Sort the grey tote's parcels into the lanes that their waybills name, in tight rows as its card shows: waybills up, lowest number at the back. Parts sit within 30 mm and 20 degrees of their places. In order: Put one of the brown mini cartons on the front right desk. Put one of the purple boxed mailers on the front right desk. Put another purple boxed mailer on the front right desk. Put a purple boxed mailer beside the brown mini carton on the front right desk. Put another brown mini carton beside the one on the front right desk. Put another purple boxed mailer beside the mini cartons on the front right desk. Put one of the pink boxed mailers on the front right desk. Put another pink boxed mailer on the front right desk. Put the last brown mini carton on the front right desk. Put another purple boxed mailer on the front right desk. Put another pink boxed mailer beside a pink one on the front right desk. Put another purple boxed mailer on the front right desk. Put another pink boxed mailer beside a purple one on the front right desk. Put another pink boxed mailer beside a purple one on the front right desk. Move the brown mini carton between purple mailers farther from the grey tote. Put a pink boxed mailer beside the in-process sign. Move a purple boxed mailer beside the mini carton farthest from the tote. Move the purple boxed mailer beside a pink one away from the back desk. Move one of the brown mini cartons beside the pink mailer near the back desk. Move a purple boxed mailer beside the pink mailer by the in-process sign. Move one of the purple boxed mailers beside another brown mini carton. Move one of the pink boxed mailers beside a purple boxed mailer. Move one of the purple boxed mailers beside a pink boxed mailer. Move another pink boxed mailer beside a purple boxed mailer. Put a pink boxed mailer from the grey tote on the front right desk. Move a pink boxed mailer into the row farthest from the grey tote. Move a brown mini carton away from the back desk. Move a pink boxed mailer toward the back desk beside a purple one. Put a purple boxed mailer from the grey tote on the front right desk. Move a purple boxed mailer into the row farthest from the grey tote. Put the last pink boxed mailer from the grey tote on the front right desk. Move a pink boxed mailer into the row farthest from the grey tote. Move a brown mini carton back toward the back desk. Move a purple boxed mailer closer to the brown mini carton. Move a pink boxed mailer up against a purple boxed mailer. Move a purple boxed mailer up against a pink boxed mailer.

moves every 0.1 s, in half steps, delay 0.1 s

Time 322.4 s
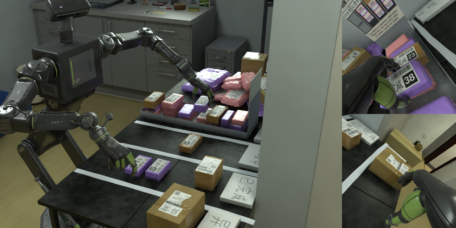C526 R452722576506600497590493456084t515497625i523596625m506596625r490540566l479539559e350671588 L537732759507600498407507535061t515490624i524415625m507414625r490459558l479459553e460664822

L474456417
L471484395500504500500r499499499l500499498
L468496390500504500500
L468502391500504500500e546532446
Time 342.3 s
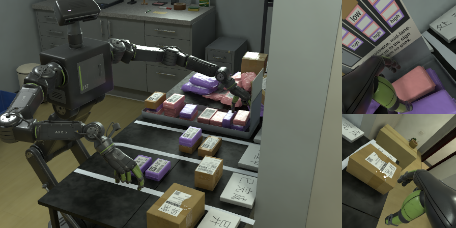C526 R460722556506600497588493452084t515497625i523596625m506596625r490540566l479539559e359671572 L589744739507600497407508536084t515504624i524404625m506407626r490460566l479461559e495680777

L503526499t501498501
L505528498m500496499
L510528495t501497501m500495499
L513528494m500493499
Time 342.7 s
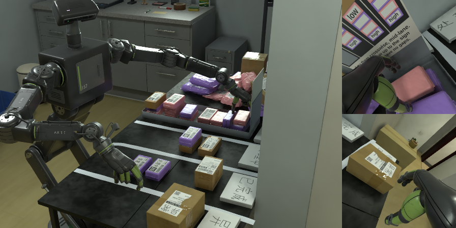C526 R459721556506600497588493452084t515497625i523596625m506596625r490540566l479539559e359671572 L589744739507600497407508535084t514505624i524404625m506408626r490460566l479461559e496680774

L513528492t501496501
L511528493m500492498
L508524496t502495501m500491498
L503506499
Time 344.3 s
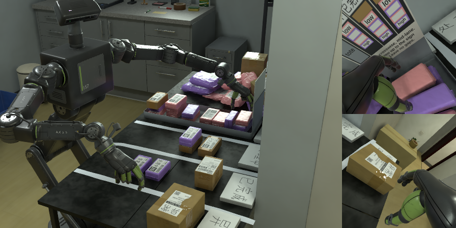C526 R460722556506600496588493452084t515497625i523596625m506596625r490540566l479539559e359671572 L588739741507600497407507536084t515503624i524404625m506404625r490460566l479461559e494678780

L496540492
L496528499
L490522503
L488522504t501498501
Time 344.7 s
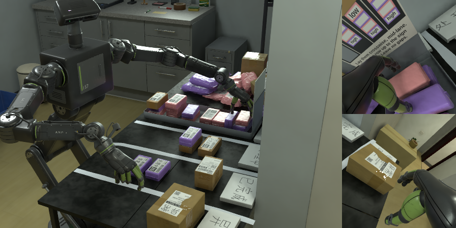C526 R460722555506600497588493452084t515497625i523596625m506596625r490540566l479539559e359671572 L587744739506600497407507536085t514504624i524404625m506404625r490460566l479461559e494680778

L487522508t502499501
L484522509
L482524511t503501500
L482524509t504501500
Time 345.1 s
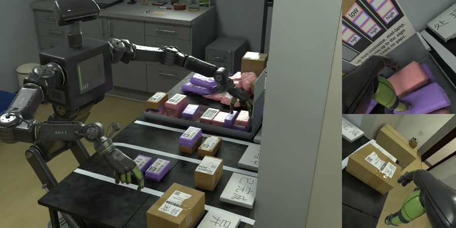C526 R460722555506600497588493452084t515497625i523596625m506596625r490540566l479539559e359671572 L585744739505600497407506536083t513502625i524404625m506404625r490460566l479461559e493679780

L487524508
L494512506t505497501
L498492506t505495501
L509474505t505495501
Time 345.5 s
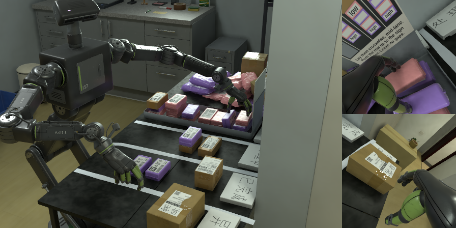C526 R460722556506600497588493452084t515497625i523596625m506596625r490540566l479539559e359671572 L583744741505600498407505536086t514505624i524404625m506404625r490460566l479461559e492678782

L523458506e508482494
L523460508t499500500e510488489
L511478504t497501500e505496491
hold
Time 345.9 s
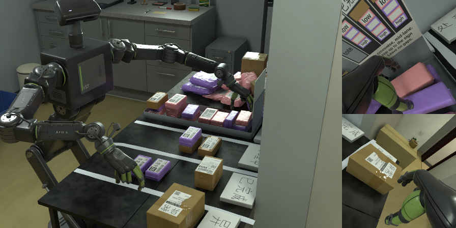C526 R460721556506600496588493452084t515497625i523596625m506596625r490540566l479539559e359671572 L588738742506600498407507536083t517502625i524404625m506404625r490460566l479461559e494676781

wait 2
L497496501
L496500499
L495516490
L493536483
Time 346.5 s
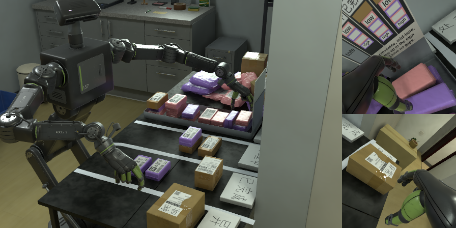C526 R460722556506600497588493452084t515497625i523596625m506596625r490540566l479539559e359671572 L588739741507600497407507536084t515502625i524404625m506404625r490460566l479461559e494677780

L494542487
L496536494
L494522500
L490524503
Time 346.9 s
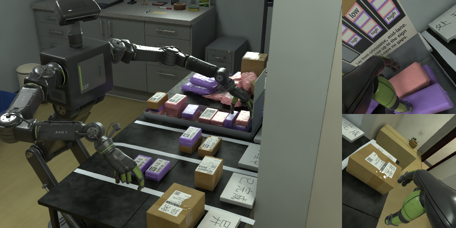C526 R460722556506600497588493452084t515497625i523596625m506596625r490540566l479539559e359671572 L587744739507600497407507536085t513504624i524404625m506404625r490460566l479461559e495679778

L487524506
L484524509t503499500
L482522511t504499500
L482524511t505499501
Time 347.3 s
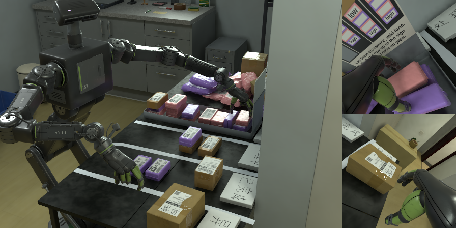C526 R460722555506600497588493452084t515497625i523596625m506596625r490540566l479539559e359671572 L585744740505600498407506536086t512505623i524404625m506404625r490460566l479461559e494679780

L487522508t505497501
L492518506t506495502
L497500503t506492502
L503480503t506492502
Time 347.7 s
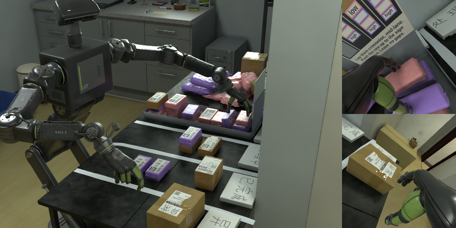C526 R460722556506600497588493452084t515497625i523596625m506596625r490540566l479539559e359671572 L583745741505600498407505536088t513506624i524404625m506404625r490460566l479461559e493678782

L518464504t505494501
L526456509t500499500
L516470508t497502499
hold
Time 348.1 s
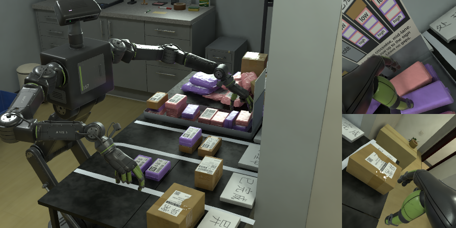C526 R460722556506600496588493452084t515497625i523596625m506596625r490540566l479539559e359671572 L588738742506600497407507536081t517500625i524404625m506404625r490460566l479461559e494676781

L498496499
Lt499501500
Lt499501500
hold
L498498499
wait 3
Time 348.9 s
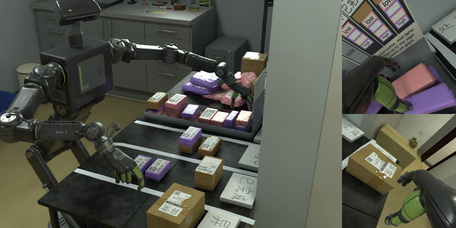C526 R460722556506600497588493452084t515497625i523596625m506596625r490540566l479539559e359671572 L588738742507600497407507536084t515502624i524404625m506404625r490460566l479461559e494676781

L499504497498502493500t500488500i500512500m500512500
L498510495496504488500
L498512495494506485500t500488500i500511500m500511500
L498510495493506485500t500489500i500511500m500512500
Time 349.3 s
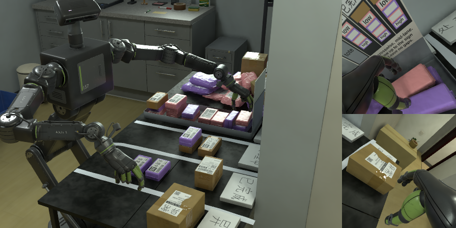C526 R460722556506600497588493452084t515497625i523596625m506596625r490540566l479539559e359671572 L588740740515599494409516539059t515490624i524416626m506416626r490460566l479461559e492678783

L497506497t500489500i500512500m500512500
L498500499t500490500i500510500m500507500
Lt500498500m500505500
Lt500498500
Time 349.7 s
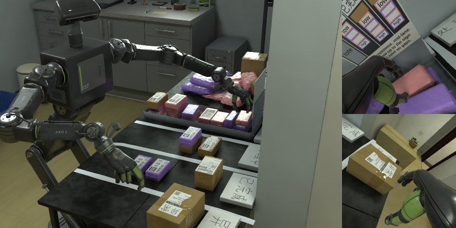C526 R460722556506600497588493452084t515497625i523596625m506596625r490540566l479539559e359671572 L588741740517598492410519539039t515481625i524428626m506427626r490460566l479461559e492678783

Li500502500
Lt500492499i500505499m500504499r500500499l500500499
Lt500497499i500501499m500502499r500500501l500501500
Lt500499500i500499500m500500499
Lm500498500r500500501
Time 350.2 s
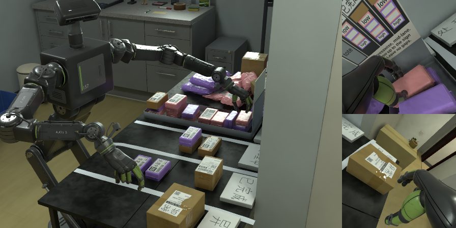C526 R460722556506600497588493452084t515497625i523596625m506596625r490540566l479539559e359671572 L588741740517598492410519539032t515477624i524430625m506430625r490460566l478461559e492678783

hold
Lt500501500i500499500
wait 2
L498508499
L498520499
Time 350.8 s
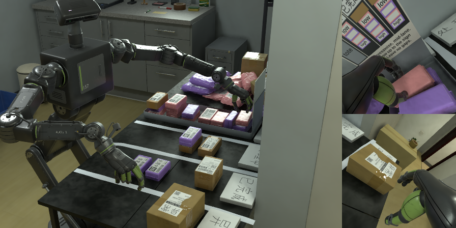C526 R460722556506600497588493452084t515497625i523596625m506596625r490540566l479539559e359671572 L588743740517598492410519539035t515478624i524428625m506428625r490460566l478461559e492679783

L498524499
L498518499
L498514499
L501514498
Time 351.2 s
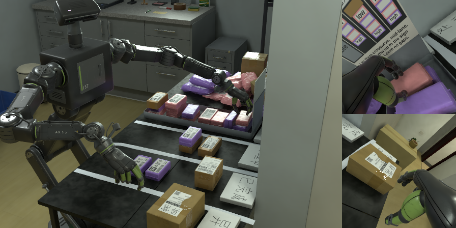C526 R460722556506600497588493452084t515497625i523596625m506596625r490540566l479539559e359671572 L589745740517598492410519539034t515477624i524428625m506428625r490460566l478461559e492680782

L503514497t501502501
L505514498t501502501
L508514496
L508516496t501500501
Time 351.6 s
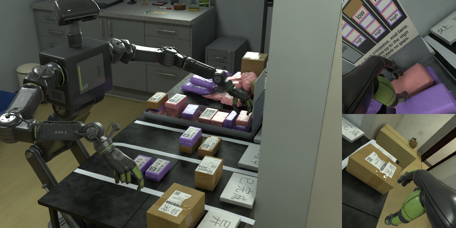C526 R460722556506600497588493452084t515497625i523596625m506596625r490540566l479539559e359671572 L590744739517598492410518539039t515482624i524428625m506428625r490460566l478461559e493681780

L506516496t501498501
L506518496
L505518498t501494500
L503516499t502492500
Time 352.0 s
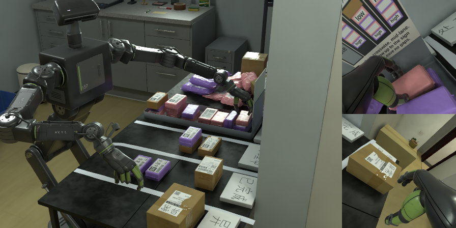C526 R460722556506600497588493452084t515497625i523596625m506596625r490540566l479539559e359671572 L591744739516598493410518539041t514484625i524428625m506428625r490460566l478461559e494681778

L503504499t502491499
L501490498t502491499
L502476501502498505500t501493499
L500466506504494512500t500498499
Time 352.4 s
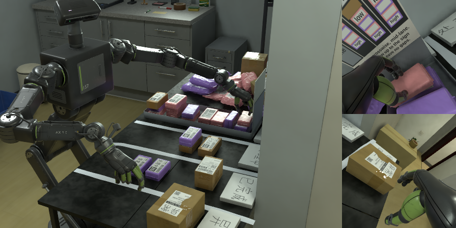C526 R461722556506600497588493452084t515497625i523596625m506596625r490540566l479539559e359671572 L592743739515599494409516539032t516475624i524428625m506428625r490460566l478461559e494680778

L498468506506494513500t499502500
L497476503505496510500t499504500
L497486501502498507500
hold
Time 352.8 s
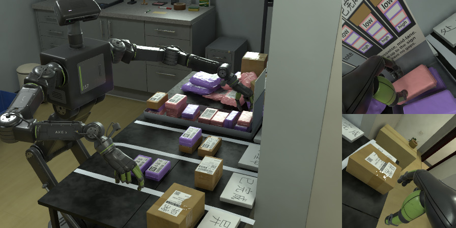C526 R460722556506600496588493452084t515497625i523596625m506596625r490540566l479539559e359671572 L591738740507600497407507536034t515477624i524428625m506428625r490460566l478461559e496678777

hold
hold
L498500495t500507500i500494500m500494500
L498504489t500518500i500483500m500483500
L497506484
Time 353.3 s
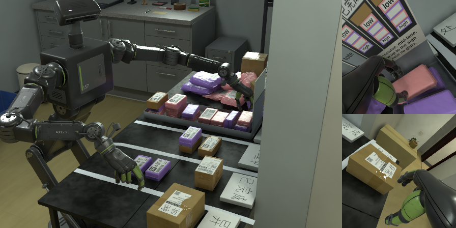C526 R460722556506600497588493452084t515497625i523596625m506596625r490540566l479539559e359671572 L591738739507600497407507536042t515481624i524425625m506425625r490460566l478461559e496678776

L498504487502502501500t500511500
L498504487e506500487
L497504484e506498489
L498506480498502499500m500498500
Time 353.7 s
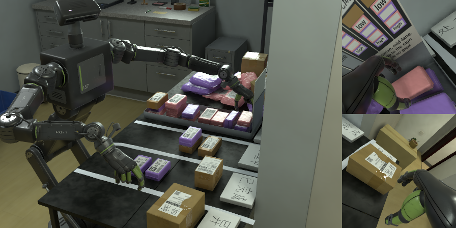C526 R460722556506600497588493452084t515497625i523596625m506596625r490540566l479539559e359671572 L591740737506600498407507537069t515496624i524411625m506413625r490460566l478461559e497678774

L500504481m501497500
L500506481500502500500
L500504483502502501500m501496500
Lm501496500
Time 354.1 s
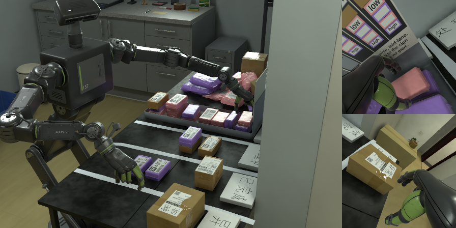C526 R460722556506600497588493452084t515497625i523596625m506596625r490540566l479539559e359671572 L591742733507600497408508537069t515496624i524411625m506412625r490460566l478461559e497679772

L499500496
L499508497
L499520497m500497500
L499528497
